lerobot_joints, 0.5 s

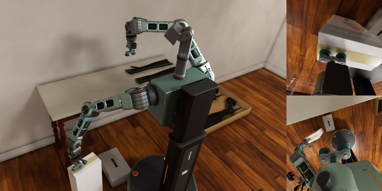R joints 149 -14 63 71 71 -67 -7, 450 89 1203, 0 0 -100, 0 -100 0, 40. L joints 58 32 -17 57 -30 -2 -7, 298 581 477, -2 0 -100, 21 -98 -1, 0. Torso joints 647. Camera -766 832 1942, 65 -47 -60, -54 -84 8
{"right_j1.pos": 148.5, "right_j2.pos": -14.4, "right_j3.pos": 63.1, "right_j4.pos": 70.8, "right_j5.pos": 70.5, "right_j6.pos": -66.9, "right_j7.pos": -7.1, "right_grip.pos": 100, "left_j1.pos": 58.3, "left_j2.pos": 32.0, "left_j3.pos": -16.7, "left_j4.pos": 57.5, "left_j5.pos": -30.3, "left_j6.pos": -2.0, "left_j7.pos": -6.5, "left_grip.pos": 0, "t1.pos": 647.2}

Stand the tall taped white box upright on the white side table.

{"right_j1.pos": 148.5, "right_j2.pos": -14.5, "right_j3.pos": 63.0, "right_j4.pos": 70.7, "right_j5.pos": 70.5, "right_j6.pos": -67.1, "right_j7.pos": -7.2, "right_grip.pos": 100, "left_j1.pos": 54.6, "left_j2.pos": 32.1, "left_j3.pos": -14.6, "left_j4.pos": 52.5, "left_j5.pos": -29.8, "left_j6.pos": -3.3, "left_j7.pos": -5.1, "left_grip.pos": 0, "t1.pos": 647.2}
